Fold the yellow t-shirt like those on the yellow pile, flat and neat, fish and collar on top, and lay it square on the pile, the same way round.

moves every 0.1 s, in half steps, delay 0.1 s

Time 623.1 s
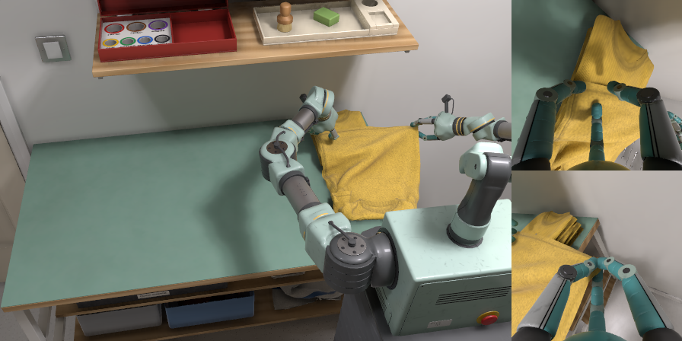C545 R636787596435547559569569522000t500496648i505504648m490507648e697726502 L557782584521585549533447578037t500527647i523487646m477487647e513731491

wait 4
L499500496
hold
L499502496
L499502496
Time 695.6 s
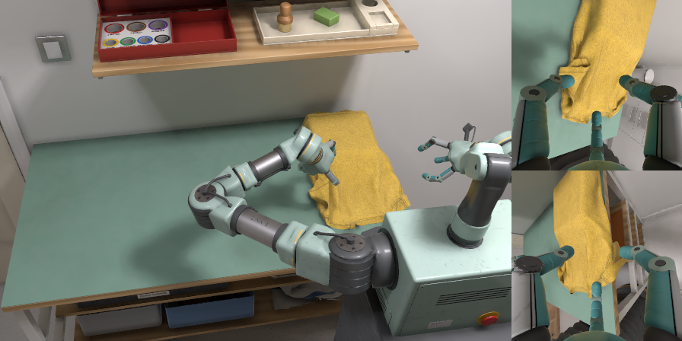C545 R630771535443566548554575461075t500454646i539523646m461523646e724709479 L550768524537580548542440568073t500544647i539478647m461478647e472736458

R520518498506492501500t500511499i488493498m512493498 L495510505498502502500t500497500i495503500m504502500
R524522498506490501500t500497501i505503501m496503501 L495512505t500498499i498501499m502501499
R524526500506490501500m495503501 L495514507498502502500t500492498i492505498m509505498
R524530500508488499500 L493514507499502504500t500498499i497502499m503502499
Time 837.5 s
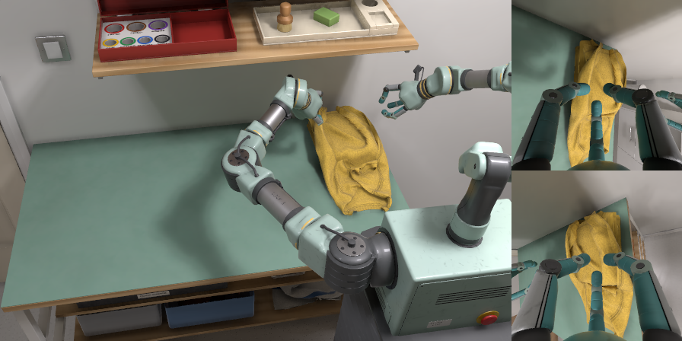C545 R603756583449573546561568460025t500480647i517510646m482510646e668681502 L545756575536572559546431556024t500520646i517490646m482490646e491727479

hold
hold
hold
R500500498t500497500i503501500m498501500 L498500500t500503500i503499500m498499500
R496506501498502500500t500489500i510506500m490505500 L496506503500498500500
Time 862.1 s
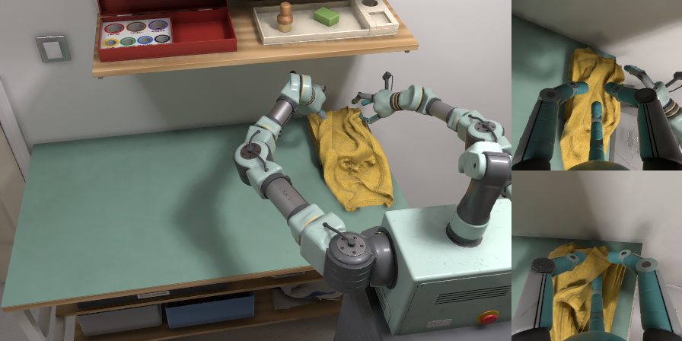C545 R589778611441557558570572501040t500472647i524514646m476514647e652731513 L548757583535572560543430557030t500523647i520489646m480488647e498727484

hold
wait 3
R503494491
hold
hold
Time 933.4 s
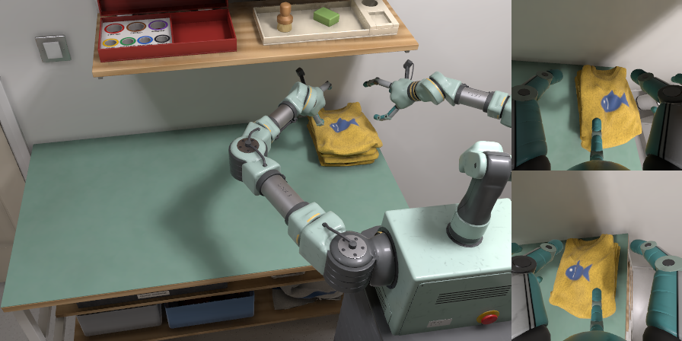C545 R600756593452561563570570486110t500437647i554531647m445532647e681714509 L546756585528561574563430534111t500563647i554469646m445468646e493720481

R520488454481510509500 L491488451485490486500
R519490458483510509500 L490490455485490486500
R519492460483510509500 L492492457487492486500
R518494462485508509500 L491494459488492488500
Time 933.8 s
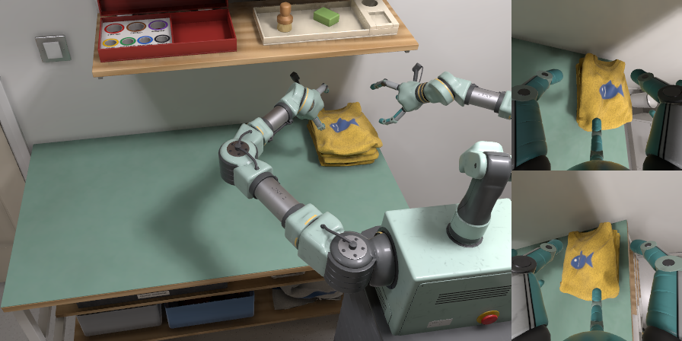C545 R603754586451564559564572475110t500437647i554531647m445532647e687712506 L544754577530565570554428543111t500563647i554469646m445468646e488719477

R516492467487508506500 L493494463490494490500
R513494469489506506500 L494494469490494492500
R510494476491506504500 L495496472493494493500
R507496482 L497496482
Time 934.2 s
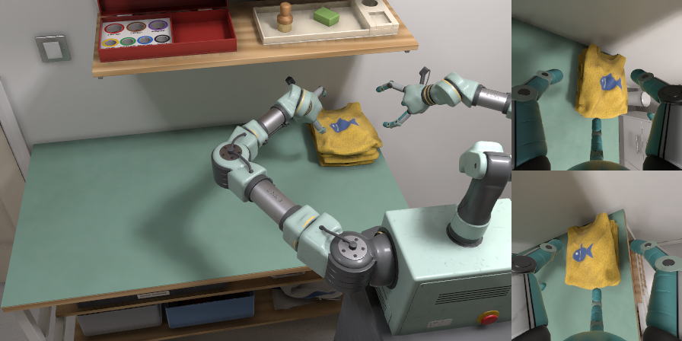C545 R606754580451567556560573466110t500437647i554531647m445532647e691711504 L543754571531567567547428550111t500563647i554469646m445468646e484718473

hold
R501498496
hold
hold
hold
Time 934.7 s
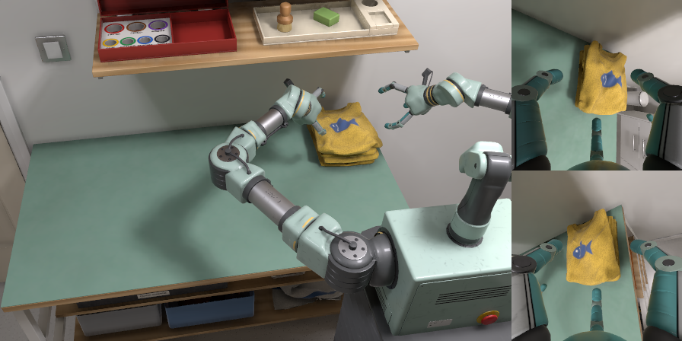C545 R607754578451568555558572463110t500437647i554531647m445532647e693711504 L542754569531568566545428553111t500563647i554469646m445468646e483718472

hold
L504496497
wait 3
R502498487 L500498488
R504498475498500502500 L500498476498500498500
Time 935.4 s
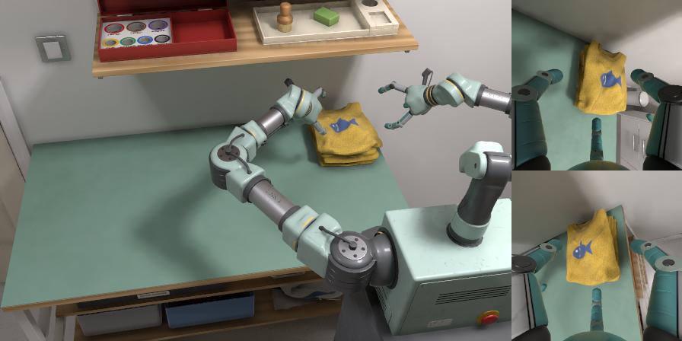C545 R607754578451568555558572463110t500437647i554531647m445532647e693711504 L543753569531568566545428553111t500563647i554469646m445468646e483718472

R507498460 L499498460
R507496450496498501500 L499496449498502498500e480492479
R508496442e524490486 L499496439498502500500
R509496435496498499500 L498496433496502501500
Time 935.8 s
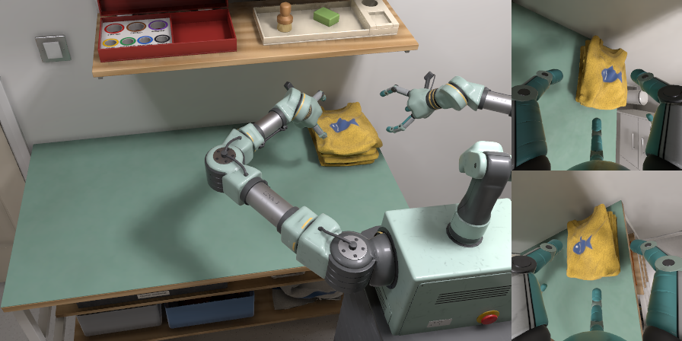C545 R608754573451568554558572462110t500437647i554531647m445532647e696711502 L543754564532568566545428553111t500563647i554469646m445468646e480718469

R510496431 L499498429496502501500
R512498429494500501500 L499498429496502499500
R512498431 L499498429496504499500
R510496433494498501500 L500498431
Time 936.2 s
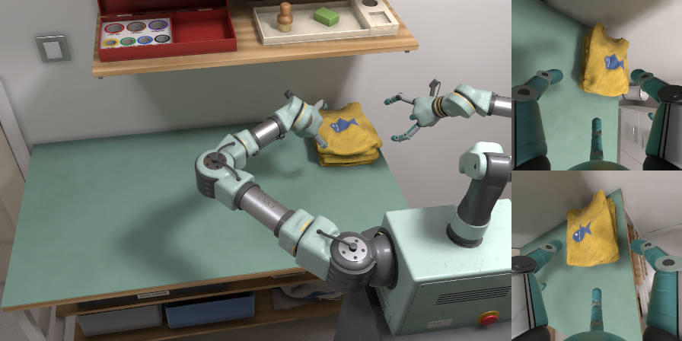C545 R609754562450569552558571461110t500437647i554531647m445532647e701709499 L542753552532570564545429554111t500563647i554469646m445468646e475716463

R509496435 L501498435
R508498442496498499500 L499498439496502501500
R507498450 L499496449
R505498460 L501496459
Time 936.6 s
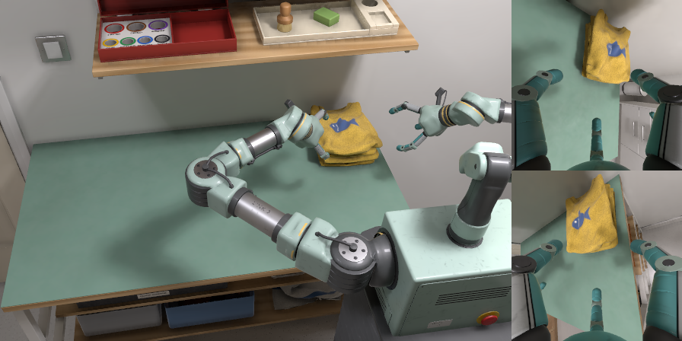C545 R611754551450570550558570460110t500437647i554531647m445532647e706709496 L542754541533571563546430554111t500563647i554469646m445468646e470716457

R504498475498500500500 L502498475
R502498487
hold
hold
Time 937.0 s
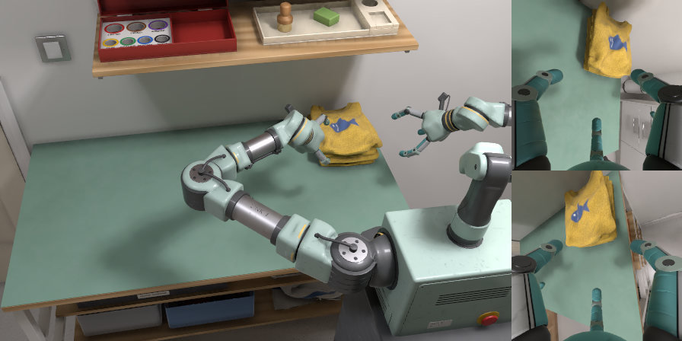C545 R612754546450571549559570459110t500437647i554531647m445532647e708708494 L542753536533571562546431555111t500563647i554469646m445468646e469716454

hold
hold
hold
hold
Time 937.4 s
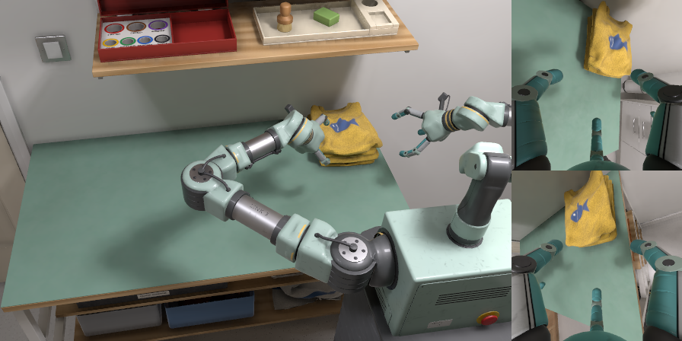C545 R612754546450571549559570459110t500437647i554531647m445532647e708708494 L542754536533571561546431555111t500563647i554469646m445468646e469716454

hold
hold
hold
hold
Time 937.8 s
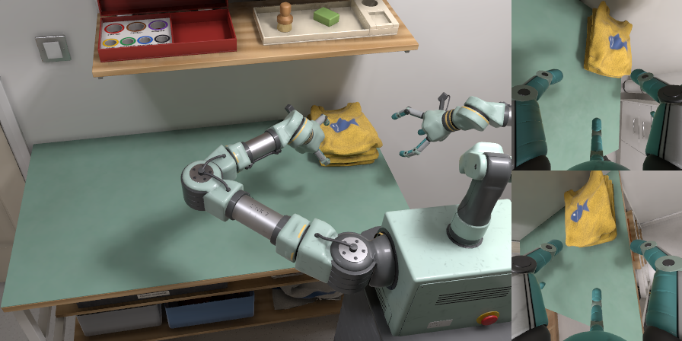C545 R612754546450571549559570459110t500437647i554531647m445532647e708708494 L542754536534571561546431555111t500563647i554469646m445468646e469716454

done
